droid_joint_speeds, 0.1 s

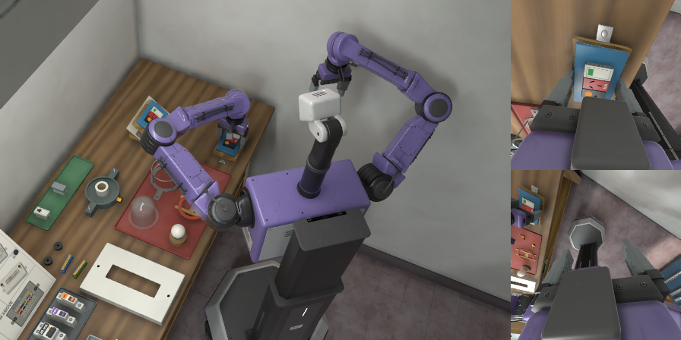R joints 151 46 69 104 3 -132 104, 381 -183 327, 0 0 -100, 0 -100 0, 94. L joints 110 33 68 106 -50 -90 56, 465 91 38, 0 0 -100, -62 -79 0, 77. Torso joints 649. Base. Camera -673 545 1632, 51 -26 -82, -29 -95 12

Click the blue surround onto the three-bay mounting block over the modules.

[-0.02, -0.01, 0.00, -0.02, -0.01, 0.00, -0.01, 0.00, -0.04, -0.02, -0.03, -0.03, -0.04, 0.05, -0.03, 0.29, -0.001, 0.000, 0.000, 0.00]
